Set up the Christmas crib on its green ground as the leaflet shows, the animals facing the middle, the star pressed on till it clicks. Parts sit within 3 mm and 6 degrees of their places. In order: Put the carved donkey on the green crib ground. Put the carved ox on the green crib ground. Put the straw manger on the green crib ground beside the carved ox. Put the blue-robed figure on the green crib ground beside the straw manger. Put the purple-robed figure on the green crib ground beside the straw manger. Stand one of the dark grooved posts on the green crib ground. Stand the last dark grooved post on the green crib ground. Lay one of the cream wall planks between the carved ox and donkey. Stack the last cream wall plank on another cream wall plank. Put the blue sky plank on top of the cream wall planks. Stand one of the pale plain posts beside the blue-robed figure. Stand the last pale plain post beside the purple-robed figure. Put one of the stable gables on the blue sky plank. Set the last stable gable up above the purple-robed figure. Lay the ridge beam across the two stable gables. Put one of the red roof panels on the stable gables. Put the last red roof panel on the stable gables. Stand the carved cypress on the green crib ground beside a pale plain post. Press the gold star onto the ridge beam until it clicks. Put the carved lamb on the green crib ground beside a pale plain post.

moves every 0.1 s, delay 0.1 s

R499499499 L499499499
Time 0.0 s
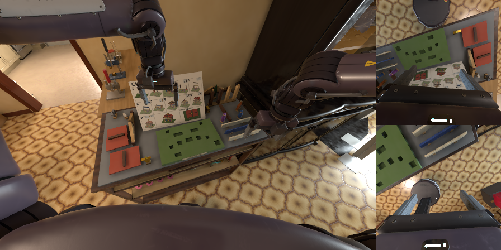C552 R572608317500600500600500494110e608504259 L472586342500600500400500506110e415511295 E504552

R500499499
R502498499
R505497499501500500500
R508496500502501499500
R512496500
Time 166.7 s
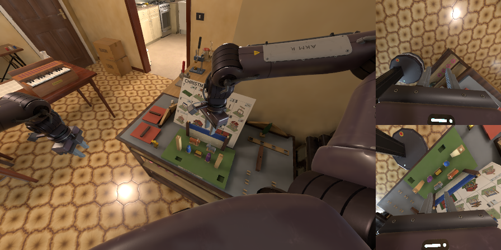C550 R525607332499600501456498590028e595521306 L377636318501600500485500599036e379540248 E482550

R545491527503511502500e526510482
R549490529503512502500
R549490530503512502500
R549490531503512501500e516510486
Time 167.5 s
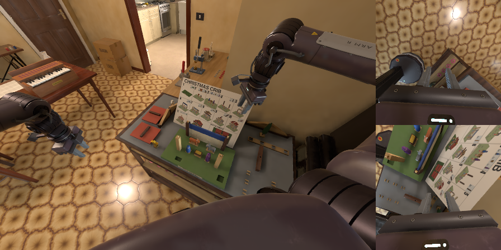C551 R566599359494599510491489599036e612530291 L377636318500600500485500599036e378540248 E482550

R545494526503511502500
R542500522502510502500
R540511515501510503500
R539522508500509504500e504516501
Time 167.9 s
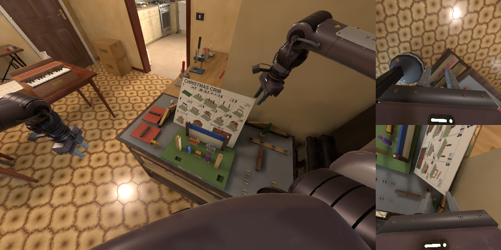C551 R585599371492599514508486599036e613532290 L376636318500600500485500599036e378540248 E482550

R539531504499509505500e505523501
R540538501499510505500e504521501
R541540499498510505500e502518502
R540539499498509505500e498514507
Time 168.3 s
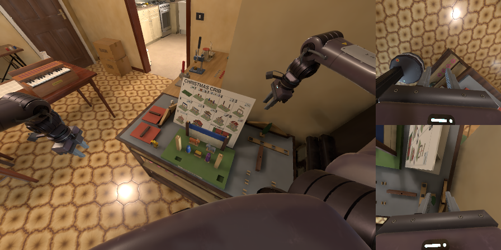C551 R603614373486598513523490597036e616542290 L376636318500600500485500599036e378539248 E482550

R539539499498509505500e494511512
R537537500498509505500
R534533500498509504500
R529529500499507503500
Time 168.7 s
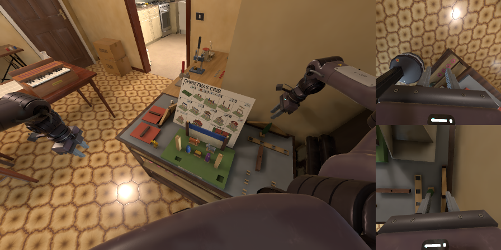C551 R620631374480597512537497593036e612546297 L376636318500600500485500599036e378539248 E482550

R522524499499505502500e482518522
R515521499499504502500e481520521
R506516499e486516514
R500510499500501500500
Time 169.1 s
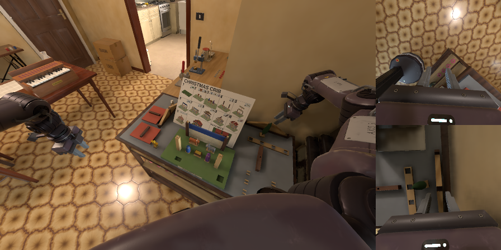C551 R629642374477597511544500590036e606552303 L376636318500600500485500599036e378540248 E482550

R498504498
hold
hold
hold
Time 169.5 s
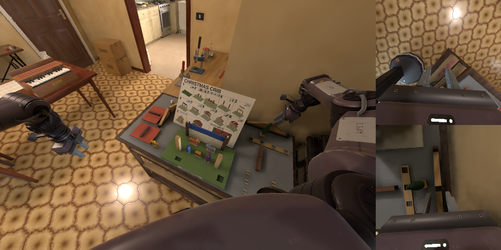C551 R630645374477597511544500590036e605555304 L376636318500600500485500599036e378540248 E482550

hold
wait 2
R497498498
R496498497
hold
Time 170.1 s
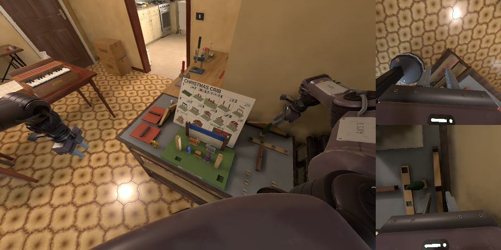C551 R629645374477597511544500590036e606554303 L376636318500600500485500599036e378540248 E482550

R499498498
hold
hold
hold
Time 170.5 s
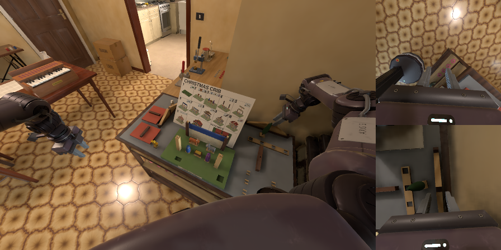C551 R629645374477597511544500590036e606554304 L376636318500600500485500599036e378540248 E482550

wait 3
R497505499
R495512501
R494519502
R493522502
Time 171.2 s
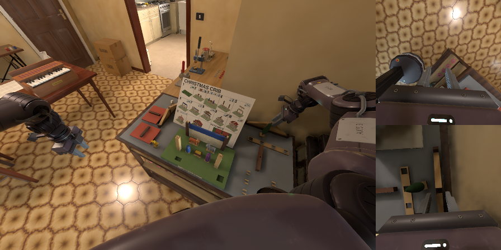C551 R628649375477597511544500590036e604557305 L376636318500600500485500599036e378540248 E482550

R494521501
R495517501
R496511500
R496506499
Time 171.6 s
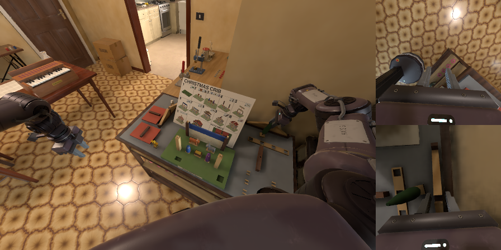C551 R626658376477597511544501590036e601562307 L376636318500600500485500599036e378539248 E482550

R498502498
hold
hold
R499498498500500500464
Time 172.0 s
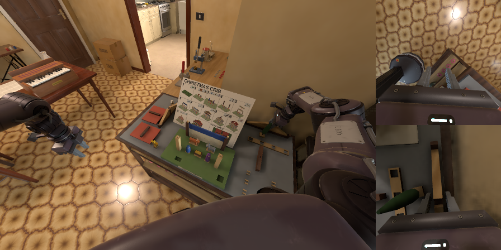C551 R625659376477597511544500590036e601563307 L376636318500600500485500599036e378539248 E482550

hold
hold
hold
hold
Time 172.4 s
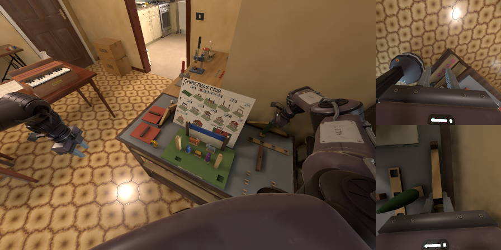C551 R625659377477597511544500590018e600563307 L376636318500600500485500599036e378539248 E482550

hold
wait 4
R498490498
R497479498501500500500
R493466499502498501500
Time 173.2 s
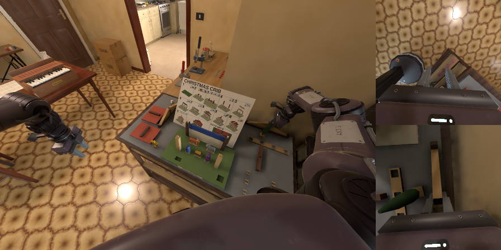C551 R625657377477597511544500590018e603560306 L376636318500600500485500599036e378539248 E482550

R488456498503496503500
R482449499505494504500
R478446501506493505500
R476444501506493506500
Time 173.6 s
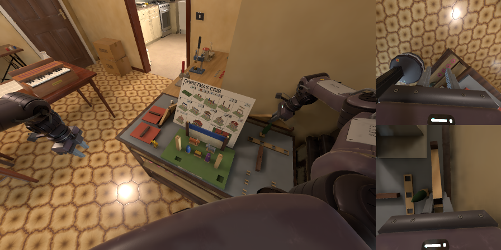C551 R619637377472595515538496592018e611550298 L376636318500600500485500599036e378540248 E482550

R476444501506493505500
R476444502506493505500
R476445502506493505500
R475448502506494504500e501487496
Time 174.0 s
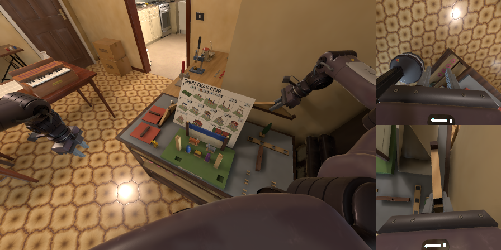C551 R609613379462590521529490595018e615546292 L376636318500600500485500599036e378540248 E482550

R475453503506496503500e500485497
R474461503504498502500e499488499
R472471501502499500500e498490501
R464479496500500499500e499492500
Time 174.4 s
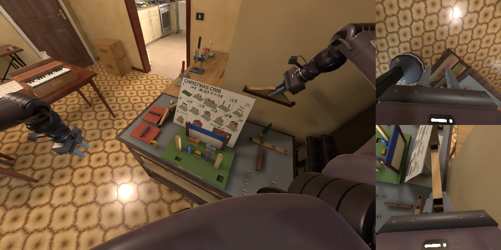C550 R598594380458587525524484596018e615541290 L376636318500600500485500599036e378540248 E482550

R456484489497500499500e500494498
R450489481495500498500e499492499
R447492477494500498500e497491502
R446496476494501499500e496492504
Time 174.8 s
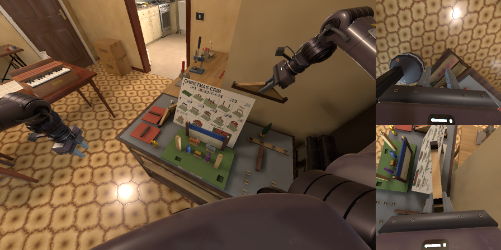C551 R578589375461590520524488596018e616538288 L376636318500600500485500599036e378540248 E482550

R447502476493501499500
R449509476494502498500
R450515476495504497500
R453521477496506497500
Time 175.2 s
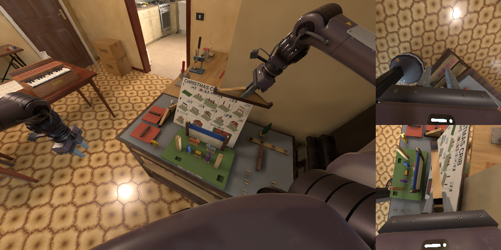C551 R556591365465593513527496596018e614537291 L376636318500600500485500599036e378540248 E482550

R455526478497507497500
R457529479497507497500
R459529480497507497500e482490520
R464526482498506497500
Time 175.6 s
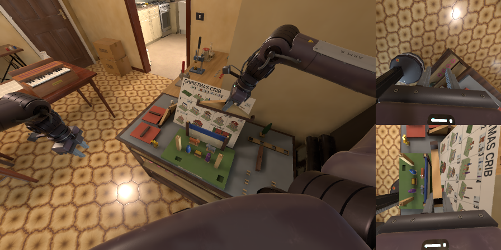C550 R536603355472595512537499593018e609534297 L376636318500600500485500599036e378540248 E482550

R469523485499506498500
R477521488499505498500
R485519491499503499500
R492514495
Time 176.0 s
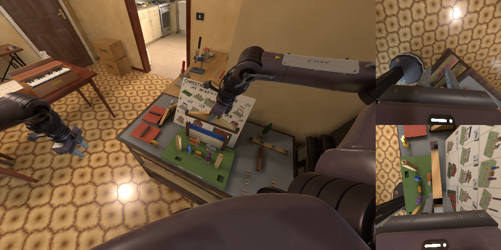C551 R524614349477597512544500590018e603533304 L377636318500600500485500599036e379539248 E482550

R498510498500500500500
R501505499
hold
hold
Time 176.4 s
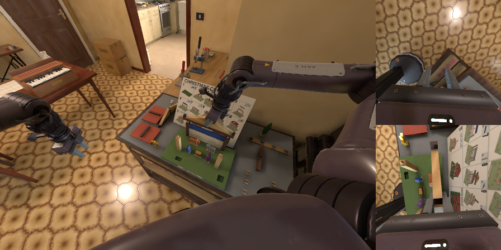C551 R522618349477597512545500589018e602534305 L377636318500600500485500599036e378539248 E482550

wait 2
R500499499
hold
R501500499
R502500499
hold
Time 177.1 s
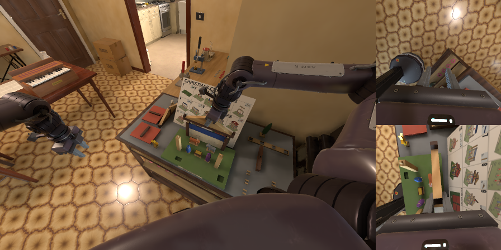C551 R523618349477597512545500589018e602534305 L377636318500600500485500599036e379539248 E482550

hold
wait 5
R500501499
R500503498500499501500
R501504498
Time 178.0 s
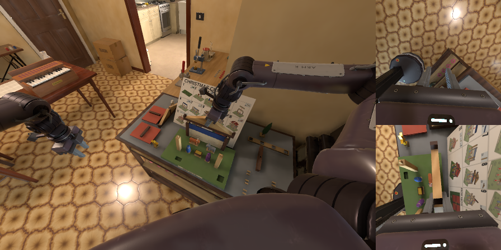C551 R523619349477597512545500589018e602535305 L377636318500600500485500599036e379539248 E482550

R501504499
R500504499
R500504499
R501503499
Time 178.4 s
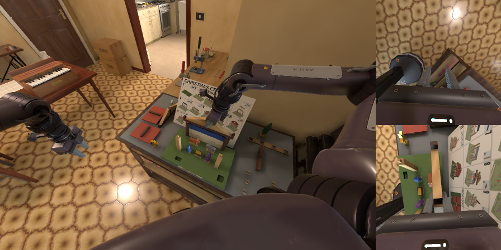C551 R523621349476596511544500590018e602535305 L377636318500600500485500599036e378539248 E482550

R501503498
R501504498
R501503499
Re495496503
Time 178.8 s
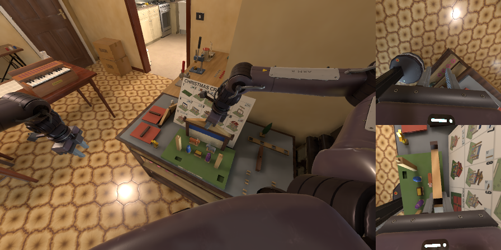C551 R523623349476596511544500590018e602536305 L377636318500600500485500599036e379539248 E482550

hold
hold
hold
R500500499500500500515
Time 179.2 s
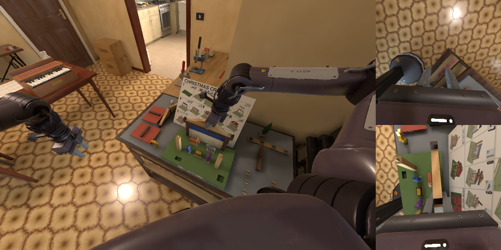C551 R523623349476597511544500590018e602535306 L377636318500600500485500599036e379540248 E482550

R500500499500500500508
hold
hold
hold
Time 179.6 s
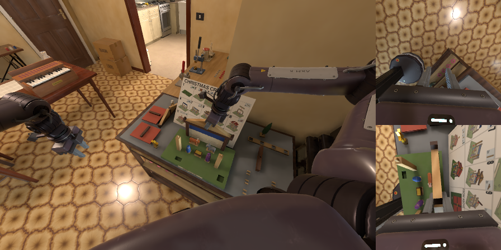C550 R523623349477597511544500590030e602535306 L377636318500600500485500599036e379540248 E482550

hold
R502494498 L502499495
R504486497 L504499488
R505477496 L507499480
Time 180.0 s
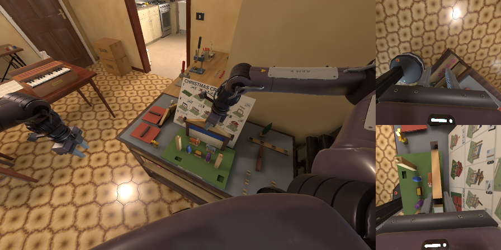C551 R523623349477597511544500590026e602535305 L377636317500600500485500599036e378539247 E482550

R507471495 L508499474
R507472501 L509499473
R505479511 L508499476
R503488523 L506499482
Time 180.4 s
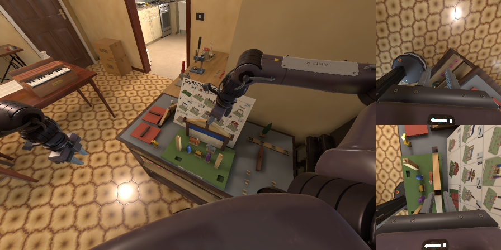C550 R526610349476596511544500590026e604533303 L381636307500600500485500599036e374540236 E482550

R502494534e485491512 L504500488
R502498535e482491513 L502500494
R502499530 L502499497
R502499521
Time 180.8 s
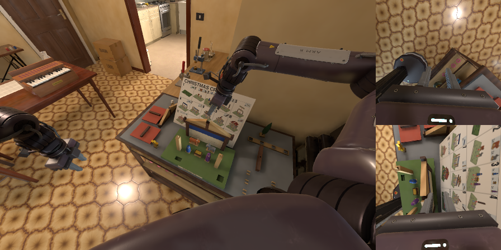C551 R526608363476597511544501590026e598529307 L382636302500600500485500599036e373541233 E482550

R502499513
R502499507
hold
hold
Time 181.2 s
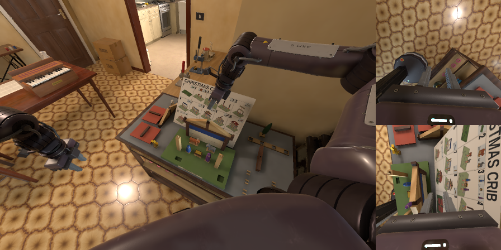C550 R527608369476597511544501590026e596529309 L382635302500600500485500599036e373541233 E482550

L500500499
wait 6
R501499498
hold
R501499499
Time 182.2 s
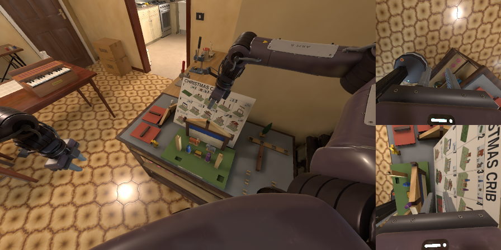C551 R527608369476597511544500590026e596529308 L382636302500600500485500599036e373541233 E482550

hold
B500500499
B502503491
B506508475
B510514458
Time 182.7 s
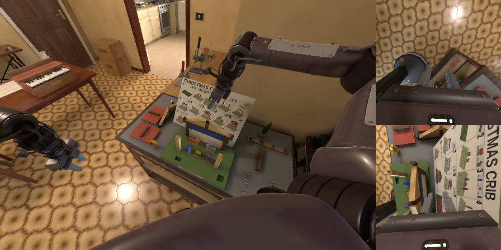C550 R527608369476597511544500590026e596529308 L382635302500600500485500599036e372541235 E482550

B514518446
B516520439
B516520436
B515519439
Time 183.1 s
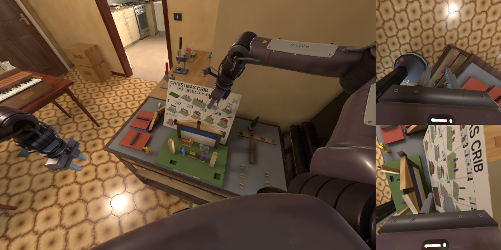C550 R527608369477597511544500590026e597529307 L382636302501600500485500599036e372541237 E482550

B513517448
B509512461
B505507476
B502503489
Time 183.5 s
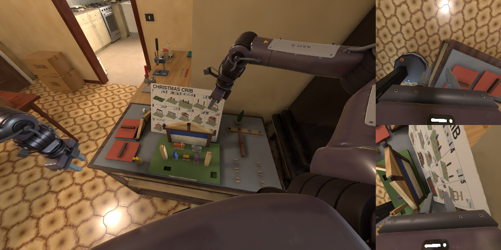C551 R527608369476597511544500590026e597529307 L382636302501600500485500599036e373541233 E482550

B502505487
B503511472
B505517455
B507521443
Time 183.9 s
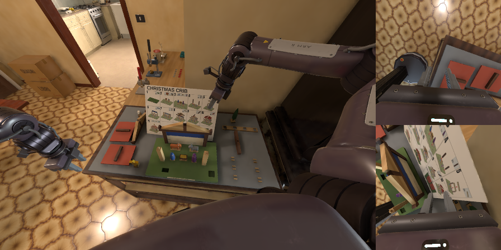C550 R527608369476596511544500590026e596529307 L382635302500600500485500599036e371541236 E482550

B508523437
B508524436
B508522440
B507519449
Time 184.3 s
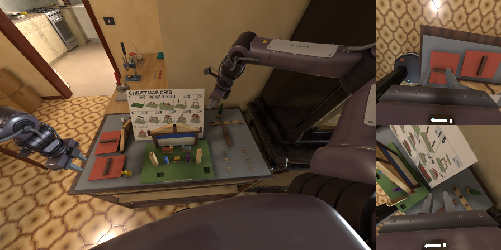C551 R527608369477597511544500590026e597529306 L382636302501600500485500599036e373541236 E482550

B505514462
B502508479
B500503490
B500505486
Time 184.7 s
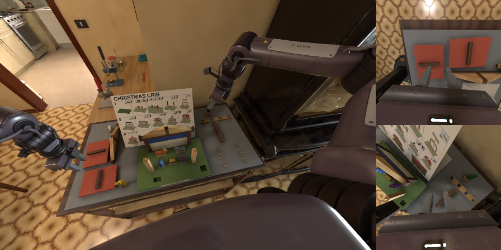C551 R527608369476597511544500590026e597529308 L382636302501600500485500599036e374541232 E482550

B499512470
B499519453
B499523442
B500525437
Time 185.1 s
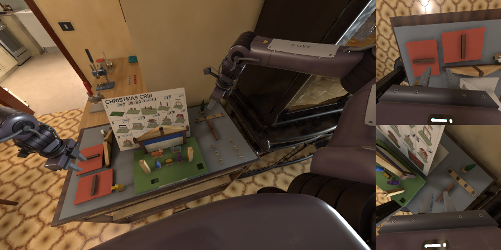C551 R527608369476597511544501590026e596529306 L382635302500600500485500599036e371541235 E482550

B500525437
B500524441
B499520450
B499514464
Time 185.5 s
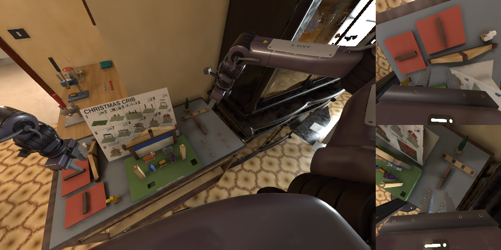C550 R527608369476597511544500590026e597529307 L382636302500600500485500599036e373541235 E482550

B500507481
hold
hold
hold
